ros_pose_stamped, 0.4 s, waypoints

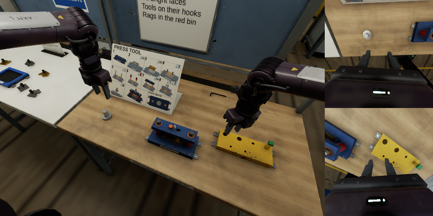R 527 -201 139, 0 1 -100, 43 -90 -1, 35. L 554 348 223, 0 0 -100, -34 -94 0, 49. Base. Camera 134 15 667, 65 12 -75, 18 -98 0
right_pose: {position: {x: 0.5266, y: -0.2009, z: 0.1394}, orientation: {x: -0.976, y: -0.219, z: -0.003, w: 0.004}}
right_gripper: {position: 0.0345}
left_pose: {position: {x: 0.5535, y: 0.3485, z: 0.2226}, orientation: {x: 0.985, y: -0.172, z: 0.000, w: 0.000}}
left_gripper: {position: 0.0491}
base: {forward: 0.0000, left: 0.0000, turn_left: 0.000}

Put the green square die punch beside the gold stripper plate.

right_pose: {position: {x: 0.5326, y: -0.3216, z: 0.1215}, orientation: {x: -1.000, y: -0.003, z: 0.000, w: 0.001}}
left_pose: {position: {x: 0.5535, y: 0.3482, z: 0.2226}, orientation: {x: 0.985, y: -0.172, z: 0.000, w: 0.000}}
